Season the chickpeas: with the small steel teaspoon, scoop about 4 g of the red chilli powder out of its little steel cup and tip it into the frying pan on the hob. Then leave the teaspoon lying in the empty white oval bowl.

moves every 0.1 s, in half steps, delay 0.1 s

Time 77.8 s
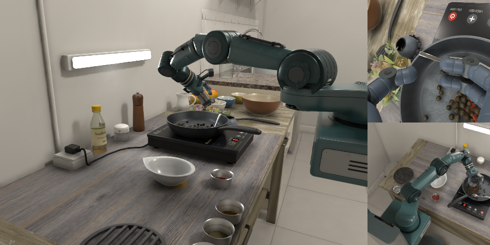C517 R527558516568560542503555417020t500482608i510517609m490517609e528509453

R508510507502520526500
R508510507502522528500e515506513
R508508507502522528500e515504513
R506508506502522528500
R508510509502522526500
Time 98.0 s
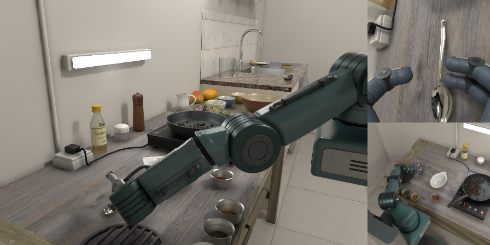C517 R463596411472543586565574484029t500478608i510521609m490521609e531546372

R505454491488506490500
R504462493492504493500e490458493
R504484499497502497500e482462497
Re477460499
Re475460501
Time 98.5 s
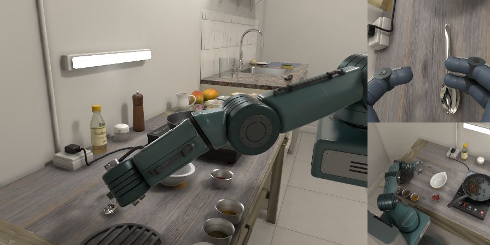C517 R464589410477549584568570478029t500478608i510521609m490521609e529537371

Re479466502
Re476468503
Re474470504
Re477474506
R511484499494500494500t500492502i500508500m500508500
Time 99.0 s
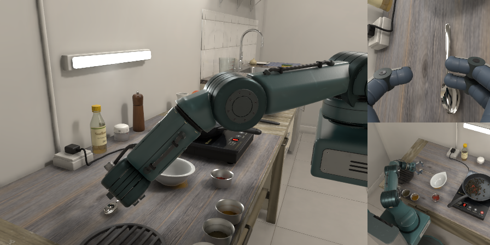C517 R464590410477549584568570478029t500478608i510521609m490521609e522527372

R523458494484502483500t500487505i500516508m500517508
R540442493481500473500t500481512i500520513m500520513
R552444499482496469500t500478512i500520512m500520512
R564452503485490466500t500483508
R572460505488486465500i500508502m500509502
